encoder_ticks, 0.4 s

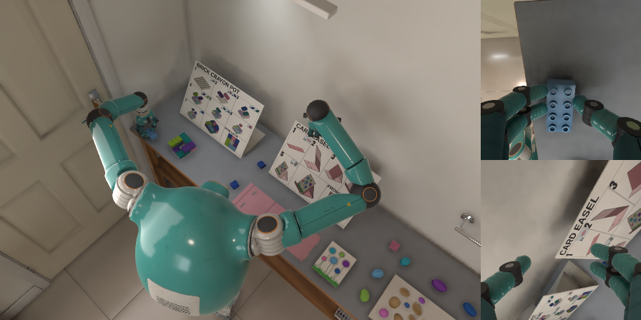R joints 89 76 -45 107 81 -95 -138, 529 -277 1166, 51 -2 -86, -85 -15 -50, 67, tips 0 -43 145, 12 41 146, -12 41 147. L joints 83 70 -107 66 113 -55 157, 506 484 789, 0 1 -100, 88 -48 0, 27, tips 0 22 145, 12 -22 146, -12 -22 146. Torso joints 475. Base. Camera -376 -258 2281, 50 15 -85, 32 -95 2
3064,2911,1534,3267,2968,973,482,67,0,-43,145,12,41,146,-12,41,147,2994,2846,830,2794,3331,1422,3830,27,0,22,145,12,-22,146,-12,-22,146,475,0,0,2048

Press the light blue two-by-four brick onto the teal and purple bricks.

3061,2909,1532,3266,2967,974,481,67,0,-43,145,12,41,146,-12,42,146,3033,2896,832,2891,3252,1455,3548,12,0,11,141,12,-13,144,-12,-14,144,476,0,0,2048
